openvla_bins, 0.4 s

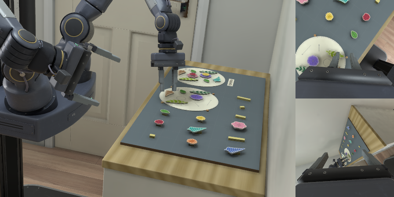R -107 -44 1109, 76 28 58, -44 88 16, 110. L 71 -37 1575, 1 100 9, -96 3 -27, 33. Base. Camera 653, 8 -92 -39

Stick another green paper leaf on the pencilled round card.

128 128 128 128 128 128 255 123 141 99 134 74 107 77 128 128 128
